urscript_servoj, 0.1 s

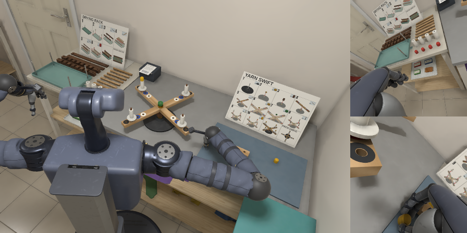R joints 96 109 -111 132 51 -53 49, 374 -441 31, 0 0 -100, 97 -22 0, 14, tips 15 30 124, 24 59 125, 6 60 125, -10 40 59, -21 40 53. L joints 80 98 -49 132 90 -82 37, 380 372 242, 0 0 -100, -100 0 0, 96, tips 15 12 123, 21 -106 124, 4 -106 125, -13 -107 122, -28 -104 102. Torso joints 618. Base. Camera -444 -218 1009, 72 -4 -69, 1 -100 7
servoj([1.6831, 1.8952, -1.9330, 2.3060, 0.8978, -0.9273, 0.8547]) # right
rq_move(217) # right
set_thumb([0.015, 0.030, 0.124]) # right
set_index([0.024, 0.059, 0.125]) # right
set_middle([0.006, 0.060, 0.125]) # right
set_ring([-0.010, 0.040, 0.059]) # right
set_little([-0.021, 0.040, 0.053]) # right
servoj([1.4004, 1.7057, -0.8574, 2.3081, 1.5777, -1.4326, 0.6397]) # left
rq_move(0) # left
set_thumb([0.015, 0.012, 0.123]) # left
set_index([0.021, -0.106, 0.124]) # left
set_middle([0.004, -0.106, 0.125]) # left
set_ring([-0.013, -0.107, 0.122]) # left
set_little([-0.028, -0.104, 0.102]) # left
set_torso([0.618])
set_base([0.000, 0.000, 0.0000])

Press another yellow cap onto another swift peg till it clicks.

servoj([1.6952, 1.9060, -1.8444, 2.3275, 0.9834, -0.9974, 0.8110]) # right
rq_move(255) # right
set_thumb([0.016, 0.043, 0.120]) # right
set_index([0.023, 0.053, 0.123]) # right
set_middle([0.006, 0.054, 0.123]) # right
set_ring([-0.010, 0.041, 0.058]) # right
set_little([-0.021, 0.040, 0.052]) # right
servoj([1.4004, 1.7069, -0.8579, 2.3081, 1.5782, -1.4315, 0.6388]) # left
set_base([0.000, 0.000, -0.0001])
